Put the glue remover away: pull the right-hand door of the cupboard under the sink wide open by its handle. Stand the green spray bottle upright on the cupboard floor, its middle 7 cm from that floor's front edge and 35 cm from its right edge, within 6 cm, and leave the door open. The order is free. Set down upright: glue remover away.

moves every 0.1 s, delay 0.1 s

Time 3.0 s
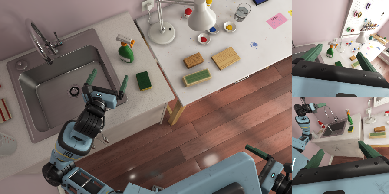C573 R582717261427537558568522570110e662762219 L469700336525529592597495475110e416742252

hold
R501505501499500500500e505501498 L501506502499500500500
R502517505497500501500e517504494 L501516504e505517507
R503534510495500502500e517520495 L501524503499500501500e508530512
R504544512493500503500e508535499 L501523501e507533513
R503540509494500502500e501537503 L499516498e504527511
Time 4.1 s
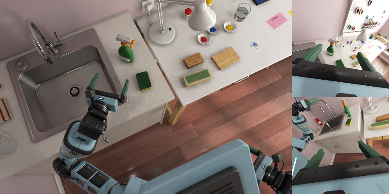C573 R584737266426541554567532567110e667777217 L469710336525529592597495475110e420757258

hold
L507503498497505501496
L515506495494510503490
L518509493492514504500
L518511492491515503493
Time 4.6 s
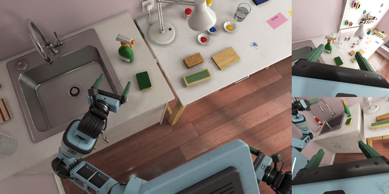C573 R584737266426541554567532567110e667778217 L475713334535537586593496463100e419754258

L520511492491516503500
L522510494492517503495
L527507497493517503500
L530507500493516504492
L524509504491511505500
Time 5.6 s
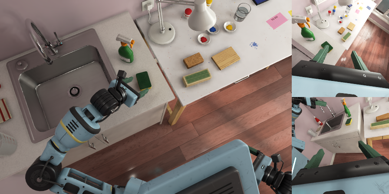C573 R584737266426541554567532567110e667778217 L497726334549569553576495436065e416708250

L490540483498490510492
L481539478501493507500
L480539477501497504500e483526482
L484535479500501502500e488513477
L486532481498504501500e495493473
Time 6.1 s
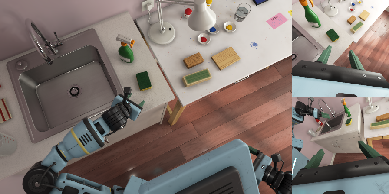C573 R584737266426541554567532567110e667778217 L490748324533576556583505444056e414707243

L484533482498506499500e499483471
L482536480499508497500e499486469
L480538478500509495500
L478540476500507494500
L477540473501505494500
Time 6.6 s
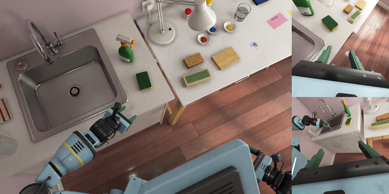C573 R584737266426541554567532567110e667778217 L482766314544574551575500434056e413702230

L478540469500503495500
L479539467500501495500
L479537466499499496500
L479536465499497496500
L480536464499494496500
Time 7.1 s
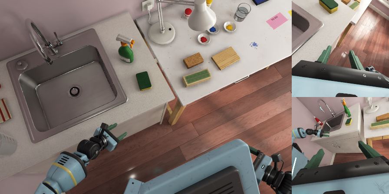C573 R584737266426541554567532567110e667778217 L468788296552568551574493434056e410711209

L482538465500490496500
L482541472499486498500
L482543480499484500500
L481545490498483501500
L481545497497482502500
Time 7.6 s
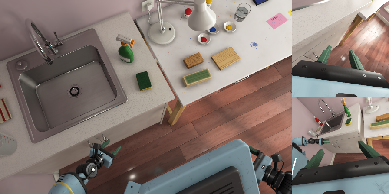C573 R584737266426541554567532567110e667778217 L460808284542567562587490452056e410716201

L481545503496482503500
L483545507496482504500
L486544509497482504500
L487543509498482504500
L489542509498482504500
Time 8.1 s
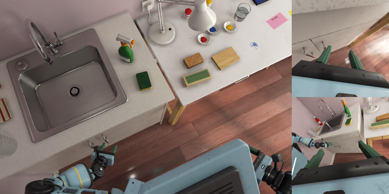C573 R584737266426541554567532567110e667778217 L451832287517572568598492484056e407724229

L490542508499481503500
L491541507500481503500
L491541506501482503500e519541540
L491539504502482503500e520542531
L492537501503483503500
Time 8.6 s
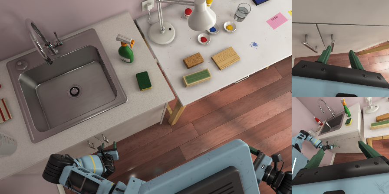C573 R584737266426541554567532567110e667778217 L446854291490572569598497518056e414745253

L495529500503486503500
L498521498502489502500
L500511499502494501500
hold
hold
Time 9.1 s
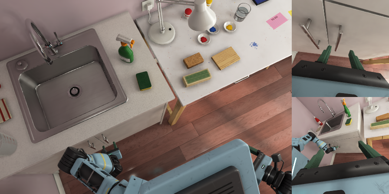C573 R584737266426541554567532567110e667778217 L444866290474568568593499537056e423761261

L500500500499500500494
L496504504
L490509512500500501489
L486512517
L485513518500499500496
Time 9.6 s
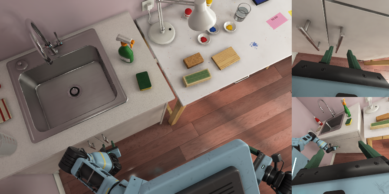C573 R584737266426541554567532567110e667778217 L441869294473568568593500537044e423762262

L486512516
L489510514499499500460
L493506509
L497502504
hold
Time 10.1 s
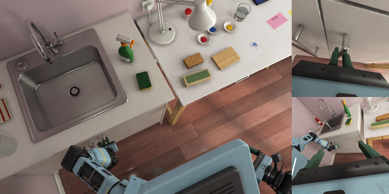C573 R584737266426541554567532567110e667778217 L437874301473569567593500538012e425764263

hold
L496501497500498501500
L498501492498495500500
L501501485496492499500
L505501478494489498500
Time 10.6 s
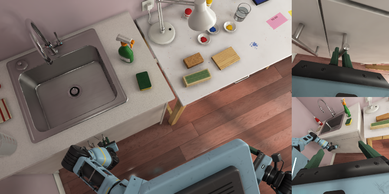C573 R584737266426541554567532567110e667778217 L437874300470569565591500541012e425764263

L509502472493486497500
L510502470493485496500
L512502469493484496500
L513502469493482496500
L515502469494481496500
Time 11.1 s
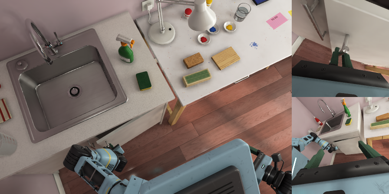C573 R584738266426541554567532567110e667778217 L444874288460577549578500563012e426765264

L516501469495482496500
L518501469496482497500
L519500469496481497500
L521500469497480498500
L523500469498480499500
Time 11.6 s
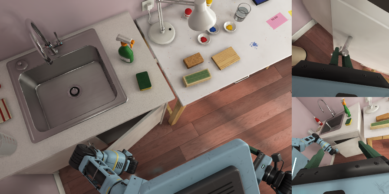C573 R584737266426541554567532567110e667778217 L456874274452583530553500585012e430771265

L527499469498481500500
L531499469498481501500
L535498469498482502500
L539498469498483502500
L543498471498484503500
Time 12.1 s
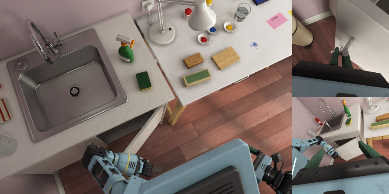C573 R584737266426541554567532567110e667778217 L473874260446583512522500598012e440782266

L545497474499485502500
L547497477499486501500
L547497480499487500500
L550497483499488499500
L551497486499488499500
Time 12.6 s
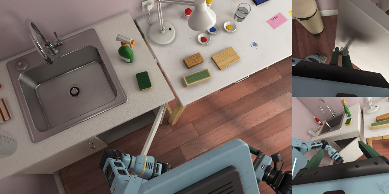C573 R584737266426541554567532567110e667778218 L498874248443582497495500600012e458797263

L552497489500487499500
L552497492500487499500
L552498495500488498500
L553498498500488499500
L552498502500487499500
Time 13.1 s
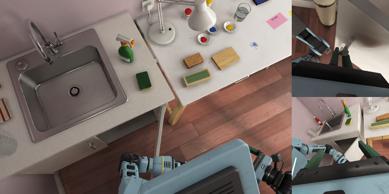C573 R584737266426541554567532567110e667778218 L528874243446582482468500595012e484808258

L552498505500487499500
L551498508501488499500
L551498511501488499500
L551498514500488500500
L550498517500488500500
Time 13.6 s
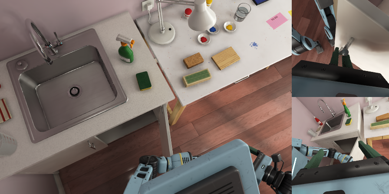C573 R584737266426541554567532567110e667778218 L555874245451582469446500584012e509807255

L547499519501489500500
L543499520502489499500
L536499519502490499500
L524499515502493499500
L510499509e510488508
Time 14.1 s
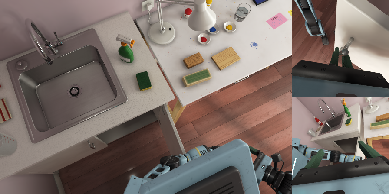C573 R584737266426541554567532567110e667778217 L576874252458581460432501573012e530798254

L502499506
L502499506502500499500e502493509
Le502492510
L502500506501499500500
L502500506e505494505
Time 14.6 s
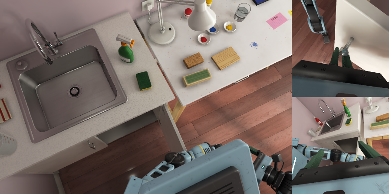C573 R584737266426541554567532567110e666778217 L578874253460582460430501572012e535793257

hold
hold
hold
L500500500500500500500
hold
hold
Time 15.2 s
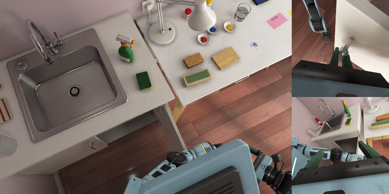C573 R584737266426541554567532567110e667778217 L579874253460582460430501571012e536792257

hold
hold
R500500500
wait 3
L500500500500500500522
hold
hold
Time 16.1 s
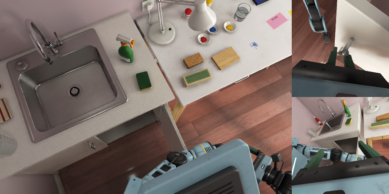C573 R584737266426541554567532567110e667778217 L579874253460582460430501571034e536792257

hold
L501496503501500500503
L506484509
L510472519501501500503
L507465531501505499500
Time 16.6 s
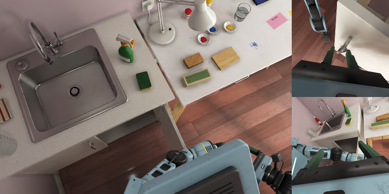C573 R584737266426541554567532567110e667778217 L581870256460583460430500571040e536791259

L501465540500510498503
L492471547499515499500
L485477548499517501505
L480483547500518502500
L479487545500519503509
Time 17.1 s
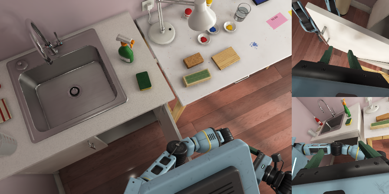C573 R584737266426541554567532567110e666778217 L578854279453583470448501586048e536782269

L481489543501519504500
L485489539501519503509
L487487538501519503500
L489485537501518504509
L493482535502518504500
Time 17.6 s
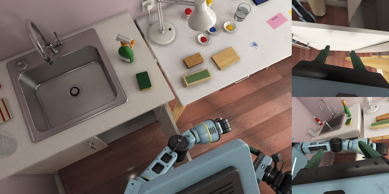C573 R584737266426541554567532567110e667778217 L569847301441580490481498598072e537775275

L496479534502519503510
L499475535501519503500
L501472535501519503511
L504467535501519503500e501478512
L503463535501518503500
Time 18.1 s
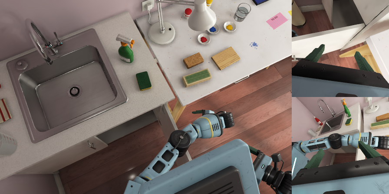C573 R584737266426541554567532567110e667778217 L568834320437577514517496599096e537768279

L501458536500518503500
L497457536500517502500
L491458537500515502500
L485459537499513502500
L479461535499512501500
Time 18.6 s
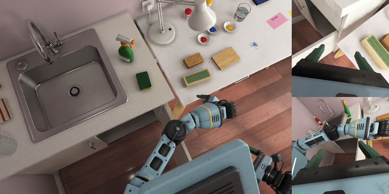C573 R584737266426541554567532567110e667778217 L566810341442574534548497588096e529752291

L475461532500511501500
L470462529500510501500e463473520
L468462526499509501500
L465463524499507502500
L464464522500506502500
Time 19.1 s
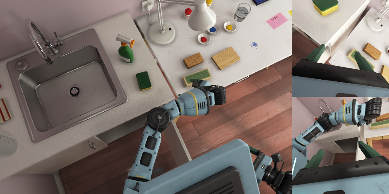C573 R584737266426541554567532567110e667778217 L552791356448574543563499578096e513741300

L462464521501506502500
L460465519501506501500
L460465519501506502500
L460465519501506502500
L460466520501505502500e466480497
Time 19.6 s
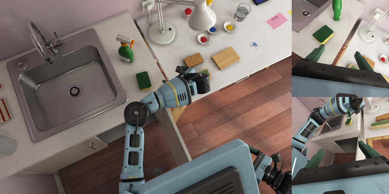C573 R584737266426541554567532567110e666778217 L529769368451571551572500569096e488729303

L459466521502505502500e468480496
L459466521503505502500
L460468520503505502500
L459465521504505503500
L459466521504505503500
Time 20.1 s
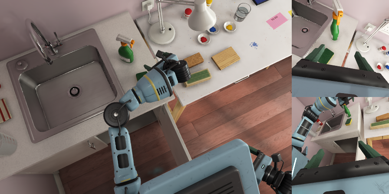C573 R584737266426541554567532567110e667778218 L507751379454566559579500562096e471720300

L459467521504505503500
L461469519504505503500
L466474516504504503500
L475480512503503502500e487492493
L488490506
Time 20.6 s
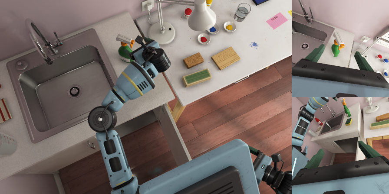C573 R584737266426541554567532567110e667778218 L489737388456560567583500556096e461717297

hold
L501500500
hold
L500500500
hold
L495507507
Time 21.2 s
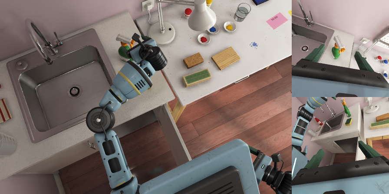C573 R584737266426541554567532567110e667778218 L487735389456560567584500555096e460715296

L487517517
L482524523
L480526525500500500503
L481525525
L481524525
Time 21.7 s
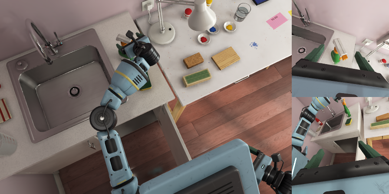C573 R584737266426541554567532567110e667778218 L479746399456560567583500555099e462720297

L483521522
L486518518
L491511511
L497504504
hold
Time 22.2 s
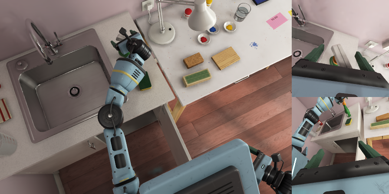C573 R584737266426541554567532567110e667778218 L472755409456560567583500555099e468726300

L500500500500500500460
L500500500499500500460
L500500500499500500460
L500500500500500500460
L500500500500500500460
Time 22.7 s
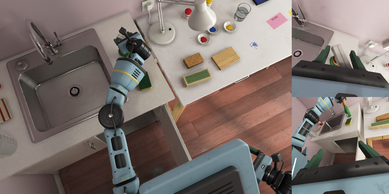C573 R584737266426541554567532567110e667778218 L472755409456560567583500555049e468726300

L500500500500500500460
L501500500500500500465
hold
L500500500
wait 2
L499488501
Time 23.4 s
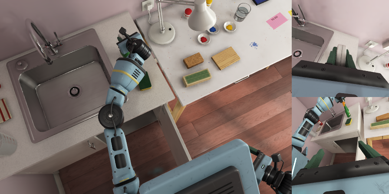C573 R584737266426541554567532567110e667778218 L472755409456560567583500555024e468726300

L500475500
L510464490501503500500
L521464475501505500500e477481490
L527470465501507500500e471484488
L530479461500507500500e473489487
